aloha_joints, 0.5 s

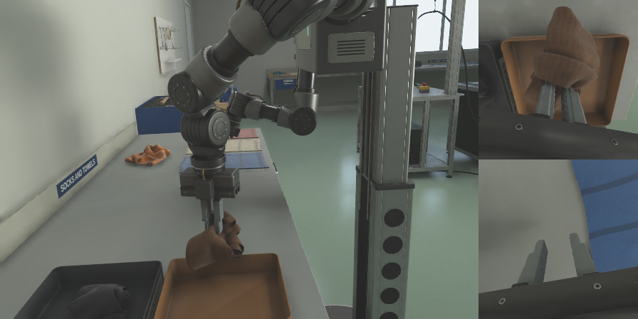R joints 0 -8 12 115 68 -88 -84, 418 -346 925, 42 1 -91, 2 -100 0, 32. L joints 84 64 -121 105 -55 -11 23, 400 463 969, 0 -1 -100, -97 25 0, 10. Torso joints 939. Base. Camera 338 1214 1321, 0 -96 -27, -100 1 -5
[1.467, 1.119, -2.108, 1.828, -0.965, -0.188, 0.403, 0.09, 0.004, -0.135, 0.210, 2.003, 1.188, -1.541, -1.459, 0.30, 0.939, 0.000, 0.000, 0.000]

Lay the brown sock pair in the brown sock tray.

[1.344, 1.127, -2.119, 1.641, -0.822, -0.145, 0.248, 0.05, 0.004, -0.136, 0.212, 2.003, 1.187, -1.541, -1.461, 0.30, 0.939, 0.000, 0.000, 0.000]
